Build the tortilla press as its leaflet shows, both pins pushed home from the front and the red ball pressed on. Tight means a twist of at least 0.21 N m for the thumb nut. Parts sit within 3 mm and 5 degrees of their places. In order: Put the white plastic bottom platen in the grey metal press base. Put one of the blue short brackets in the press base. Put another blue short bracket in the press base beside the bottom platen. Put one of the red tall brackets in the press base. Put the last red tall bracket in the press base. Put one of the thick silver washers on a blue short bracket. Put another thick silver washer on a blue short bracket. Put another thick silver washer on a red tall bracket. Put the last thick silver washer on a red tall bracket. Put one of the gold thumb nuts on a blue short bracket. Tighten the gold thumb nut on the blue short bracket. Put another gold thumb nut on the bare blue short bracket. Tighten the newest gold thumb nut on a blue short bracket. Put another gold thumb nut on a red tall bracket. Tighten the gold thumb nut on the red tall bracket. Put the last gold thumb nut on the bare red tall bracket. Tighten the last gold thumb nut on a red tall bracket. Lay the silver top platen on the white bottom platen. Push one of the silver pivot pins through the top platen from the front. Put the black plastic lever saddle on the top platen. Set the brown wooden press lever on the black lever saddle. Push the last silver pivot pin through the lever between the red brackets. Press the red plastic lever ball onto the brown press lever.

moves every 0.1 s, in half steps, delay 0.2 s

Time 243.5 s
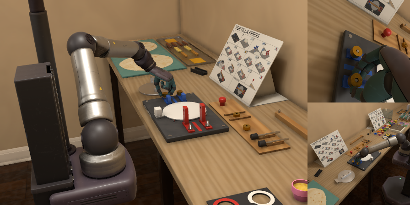C523 R502661651499600501599501485018t513529624i524563625m506561624r490540559l479540553e434585577

Rt506513496i498493498m500496498
Rt506511497i499494498m500497499r500501499l500501499
Rt506510497m500498499r500501499
R499498498t505512497
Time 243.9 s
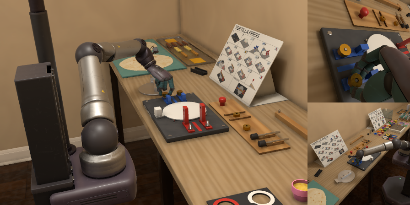C523 R502661651500600500587500450019t513529624i524563625m506562625r490541557l478541551e437594585

Rr499501499
hold
Rm500497499
Rt504509498i499494498
R503498498500506500500t501503500i499498500m500499500
R504498500t500499500i500501500m500501500
R504498500503472501500t500497500i500503500m500503500
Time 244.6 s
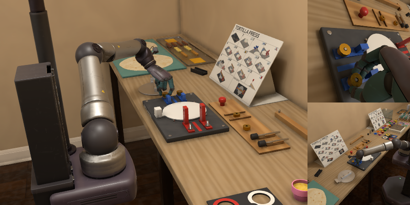C523 R502661651500600500587500450019t514529624i524564625m506562625r489543556l478542551e437594585

R504498500503424501500t501496500i500505500m500505500
R502496496503386501500
R500496496500370500500t501498500
R498498497500368500500m500501500
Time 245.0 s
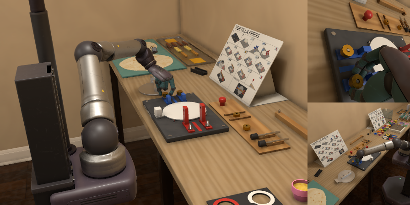C523 R503661652499600500593501463026t513525624i524567625m506565625r489543556l478542551e436591582

R498500497502368499500
R498500497502376499500t500501500m500501500r500499502l500499501
R500500496502388499500m500502500
R499496498502404499500t501506500i500494500m500496500r501498510l501497509
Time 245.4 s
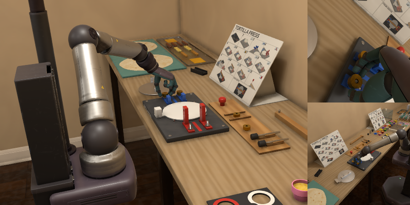C523 R503661652498600499593502538030t514523624i524569626m506568625r489543556l478542551e439574568

R501494497503430498500l501498508
R499494498504456500500t500505500i500494500r500499507
R499496498503484501500t500503499i499498499m500500499
R499498498501508502500t501514496i499492497m500496498r500500498l500500499
